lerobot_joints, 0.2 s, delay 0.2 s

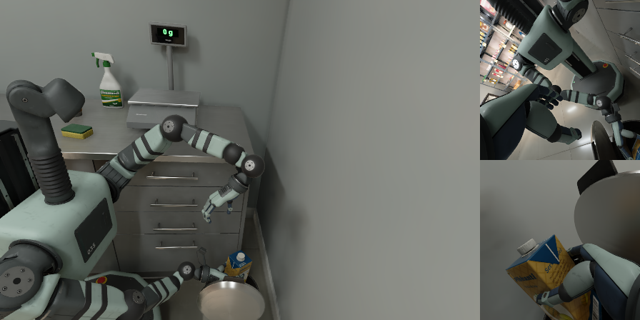R joints 44 -15 68 44 -52 51 -35, 550 169 491, 67 69 -26, 72 -69 1, 66, tips 12 -3 104, 17 76 106, 3 76 105, -11 77 102. L joints 137 12 31 70 -6 -100 -123, 471 117 834, 0 0 -100, 88 47 0, 59, tips 13 -3 104, 17 -75 105, 3 -75 105, -11 -76 102. Torso joints 425. Camera 545 -480 1395, -3 86 -50, 99 9 9
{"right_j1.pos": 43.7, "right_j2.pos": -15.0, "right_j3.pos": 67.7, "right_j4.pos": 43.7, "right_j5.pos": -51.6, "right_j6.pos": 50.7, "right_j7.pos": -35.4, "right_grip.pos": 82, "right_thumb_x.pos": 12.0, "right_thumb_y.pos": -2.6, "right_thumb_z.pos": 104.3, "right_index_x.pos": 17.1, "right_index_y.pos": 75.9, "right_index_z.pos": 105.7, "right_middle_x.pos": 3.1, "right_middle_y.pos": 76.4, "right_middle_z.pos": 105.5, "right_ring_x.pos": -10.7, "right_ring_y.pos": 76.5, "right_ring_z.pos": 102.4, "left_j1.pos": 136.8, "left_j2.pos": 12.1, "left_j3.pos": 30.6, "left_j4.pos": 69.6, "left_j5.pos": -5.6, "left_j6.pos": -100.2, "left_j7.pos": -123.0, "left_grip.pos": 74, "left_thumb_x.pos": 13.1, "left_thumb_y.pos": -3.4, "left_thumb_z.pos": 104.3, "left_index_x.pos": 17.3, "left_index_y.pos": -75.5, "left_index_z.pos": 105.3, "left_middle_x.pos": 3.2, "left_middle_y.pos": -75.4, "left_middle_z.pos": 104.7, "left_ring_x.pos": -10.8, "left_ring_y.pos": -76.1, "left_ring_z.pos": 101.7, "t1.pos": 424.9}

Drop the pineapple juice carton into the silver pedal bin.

{"right_j1.pos": 44.4, "right_j2.pos": -14.2, "right_j3.pos": 68.2, "right_j4.pos": 46.0, "right_j5.pos": -52.5, "right_j6.pos": 51.5, "right_j7.pos": -37.1, "right_grip.pos": 63, "right_thumb_x.pos": 14.6, "right_thumb_y.pos": 32.4, "right_thumb_z.pos": 102.4, "right_index_x.pos": 17.1, "right_index_y.pos": 54.8, "right_index_z.pos": 104.4, "right_middle_x.pos": 3.4, "right_middle_y.pos": 65.5, "right_middle_z.pos": 104.4, "right_ring_x.pos": -10.6, "right_ring_y.pos": 70.3, "right_ring_z.pos": 102.5, "left_j1.pos": 137.2, "left_j2.pos": 12.2, "left_j3.pos": 30.9, "left_j4.pos": 69.3, "left_j5.pos": -5.3, "left_j6.pos": -100.8, "left_j7.pos": -122.9, "left_grip.pos": 74, "left_thumb_x.pos": 13.4, "left_thumb_y.pos": -3.3, "left_thumb_z.pos": 104.4, "left_index_x.pos": 17.3, "left_index_y.pos": -75.3, "left_index_z.pos": 105.3, "left_middle_x.pos": 3.2, "left_middle_y.pos": -75.6, "left_middle_z.pos": 104.7, "left_ring_x.pos": -10.8, "left_ring_y.pos": -76.2, "left_ring_z.pos": 101.7, "t1.pos": 383.1}
